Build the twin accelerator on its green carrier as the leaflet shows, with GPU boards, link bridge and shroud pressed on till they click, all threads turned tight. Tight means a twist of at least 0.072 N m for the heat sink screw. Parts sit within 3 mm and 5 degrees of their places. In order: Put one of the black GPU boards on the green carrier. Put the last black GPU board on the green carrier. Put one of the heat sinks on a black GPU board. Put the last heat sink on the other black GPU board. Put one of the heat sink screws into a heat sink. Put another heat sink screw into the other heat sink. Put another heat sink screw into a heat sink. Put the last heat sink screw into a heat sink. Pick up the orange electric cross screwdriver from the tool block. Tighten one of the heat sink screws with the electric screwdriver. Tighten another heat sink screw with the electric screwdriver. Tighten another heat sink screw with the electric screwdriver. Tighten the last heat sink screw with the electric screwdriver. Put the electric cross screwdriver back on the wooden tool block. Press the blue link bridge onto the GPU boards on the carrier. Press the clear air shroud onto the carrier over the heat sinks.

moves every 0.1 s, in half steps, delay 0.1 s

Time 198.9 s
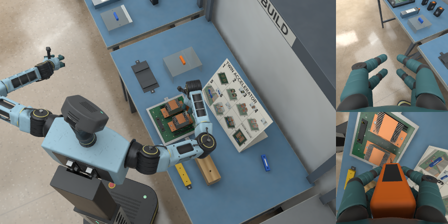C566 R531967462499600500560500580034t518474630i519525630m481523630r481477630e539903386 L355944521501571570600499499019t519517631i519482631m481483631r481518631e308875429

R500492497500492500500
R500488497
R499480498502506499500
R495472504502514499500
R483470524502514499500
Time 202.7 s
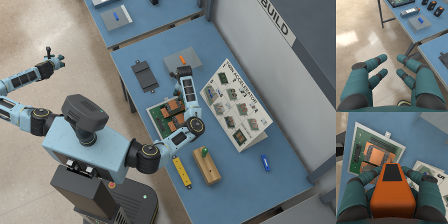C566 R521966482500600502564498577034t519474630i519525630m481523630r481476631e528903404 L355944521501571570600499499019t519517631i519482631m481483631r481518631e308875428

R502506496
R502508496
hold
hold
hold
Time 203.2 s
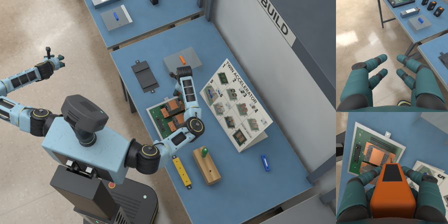C566 R521966482500600503564498577034t519474630i519525630m481523630r481476630e528903404 L354944521501571570600499499019t519517631i519482631m481483631r481518631e308875429

hold
R502510496
hold
R502508496
hold
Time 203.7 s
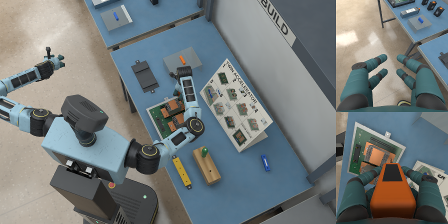C566 R521966482500600503564498577034t519474630i519525630m481523630r481476630e527903404 L355944521501571570600499499019t519517631i519482631m481483631r481518631e308875429

hold
hold
R502510496
hold
R502508496
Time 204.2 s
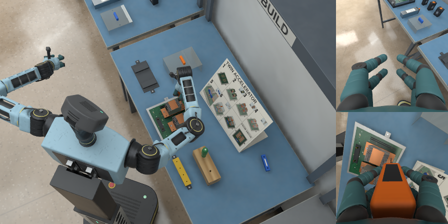C566 R521966482500600503564498577034t519474630i519525630m481523630r481476630e527903404 L355944521501571570600499499019t519517631i519482631m481483631r481518631e308875429

hold
hold
hold
R502510496
hold
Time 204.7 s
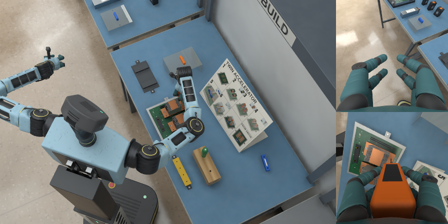C566 R521967482500600502564498577034t519474630i519525630m481523630r481476630e527903404 L355944521501571570600499499019t519517631i519482631m481483631r481518631e308875429

R502508496
hold
hold
R503510498
hold
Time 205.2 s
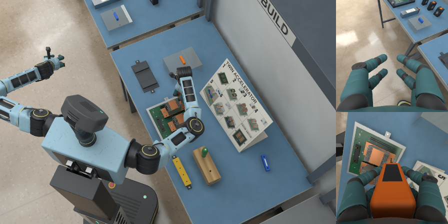C566 R521967482500600503564498577034t519474630i519525630m481523630r481476630e527903404 L355944521501571570600499499019t519517631i519482631m481483631r481518631e308875429

R502508496
hold
hold
R502510496
hold
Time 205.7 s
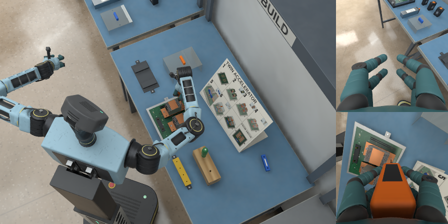C566 R521967482500600502564498577034t519474630i519525630m481523630r481476630e527903404 L355944521501571570600499499019t519517631i519482631m481483631r481518631e308875429

R502508496
hold
hold
R503510498
hold
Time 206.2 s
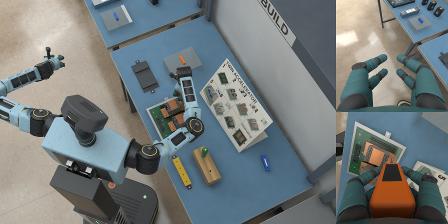C566 R521967482500600503563498577034t519474630i519525630m481523630r481477630e527903404 L354944521501571570600499499019t519517631i519482631m481483631r481518631e308875429

hold
hold
R505508496
hold
hold
hold
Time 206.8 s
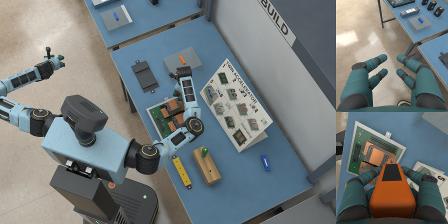C566 R521967482500600502563498578034t518474630i519525630m481523630r481477630e527903405 L355944521501571570600499499019t519517631i519482631m481483631r481518631e308875429

R502504496500498500500
R500498497500490500500
R500494497
R500490497
R500484497500506500500i501453470m501456473r501544473
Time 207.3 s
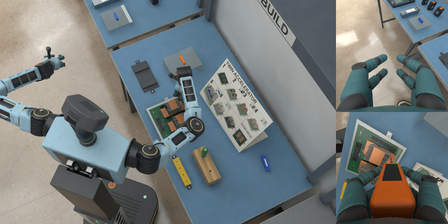C566 R521967482500600502559498581035t519474630i519525630m481523630r481477630e528903404 L355944521501571570600499499019t519517631i519482631m481483631r481518631e308875428

R499476496500514500500
R499456496500514500500
R499434496
R499406496
R489388493
